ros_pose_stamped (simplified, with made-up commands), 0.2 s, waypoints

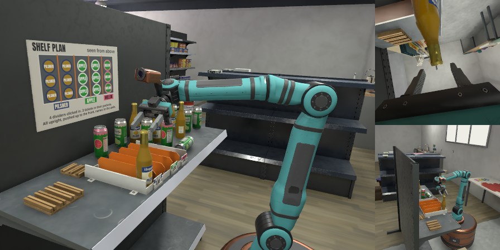R 521 308 227, 0 91 -43, -100 0 0, 62. Base. Camera 98 1011 460, 34 -90 -26, -93 -36 4
pose: {position: {x: 0.5214, y: 0.3082, z: 0.2273}, orientation: {x: -0.597, y: 0.597, z: 0.380, w: 0.378}}
gripper: {position: 0.0621}
base: {forward: 0.0000, left: 0.0000, turn_left: 0.000}

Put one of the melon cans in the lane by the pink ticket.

pose: {position: {x: 0.6640, y: 0.2459, z: 0.2373}, orientation: {x: -0.675, y: 0.674, z: 0.213, w: 0.210}}
gripper: {position: 0.0711}
base: {forward: -0.0003, left: 0.0004, turn_left: 0.000}
